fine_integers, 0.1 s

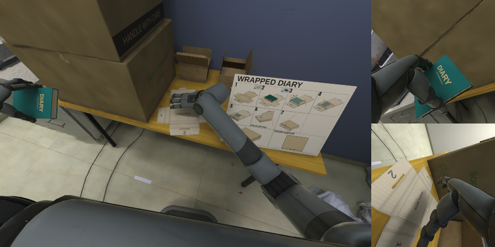R 600 67 824, 55 1 -83, -1 100 1, 96, tips 17 -37 106, 32 130 106, 6 131 107, -20 130 104. L 387 587 986, 57 5 -82, -82 -9 -57, 96, tips 17 15 121, 29 -105 124, 6 -103 125, -18 -103 122. Base. Head 9 53. Camera 123 12 1330, 59 9 -80, 15 -99 0
59990,6701,82360,-155,25531,125,9600,1665,-3673,10634,3183,12987,10607,560,13137,10724,-2045,13032,10441,38705,58700,98562,-19626,17676,-5611,9600,1682,1476,12098,2892,-10458,12364,560,-10292,12512,-1761,-10312,12229,0,0,0,1507,9305

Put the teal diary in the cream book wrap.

65438,9007,81508,18,25319,480,9600,1681,-3652,10664,3206,12987,10603,560,13085,10690,-2091,13043,10432,38675,58673,98666,-19627,17687,-5612,8704,1554,-626,12397,2892,-8459,12765,360,-8603,12515,-1661,-9611,12423,-6,0,-1,1504,9305
